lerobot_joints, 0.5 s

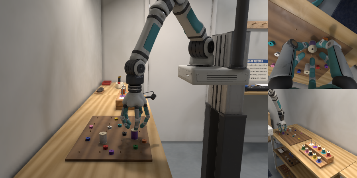R joints -40 42 109 0 30 -24, 443 322 79, 0 0 -100, 44 90 0, 46, tips 0 -31 146, 29 -10 147, 18 25 147, -19 25 146, -30 -10 146. Torso joints 808. Base. Camera 455 1190 396, -1 -98 -18, -100 1 1
{"j1.pos": -39.9, "j2.pos": 41.5, "j3.pos": 108.7, "j4.pos": 0.0, "j5.pos": 29.6, "j6.pos": -23.7, "grip.pos": 29, "thumb_x.pos": 0.0, "thumb_y.pos": -30.6, "thumb_z.pos": 146.4, "index_x.pos": 29.1, "index_y.pos": -9.7, "index_z.pos": 146.8, "middle_x.pos": 18.3, "middle_y.pos": 25.0, "middle_z.pos": 146.8, "ring_x.pos": -18.5, "ring_y.pos": 25.0, "ring_z.pos": 146.5, "little_x.pos": -30.0, "little_y.pos": -10.1, "little_z.pos": 146.1, "t1.pos": 807.9, "forward.pos": 0.0, "left.pos": 0.0, "turn_left.pos": 0.0}

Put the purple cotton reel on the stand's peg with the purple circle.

{"j1.pos": -39.9, "j2.pos": 45.0, "j3.pos": 107.8, "j4.pos": 0.0, "j5.pos": 27.1, "j6.pos": -23.8, "grip.pos": 20, "thumb_x.pos": 0.0, "thumb_y.pos": -22.3, "thumb_z.pos": 146.4, "index_x.pos": 21.0, "index_y.pos": -6.6, "index_z.pos": 146.9, "middle_x.pos": 13.5, "middle_y.pos": 18.5, "middle_z.pos": 146.9, "ring_x.pos": -13.8, "ring_y.pos": 18.8, "ring_z.pos": 146.6, "little_x.pos": -22.9, "little_y.pos": -7.4, "little_z.pos": 146.9, "t1.pos": 807.9, "forward.pos": 0.0, "left.pos": 0.2, "turn_left.pos": 0.0}
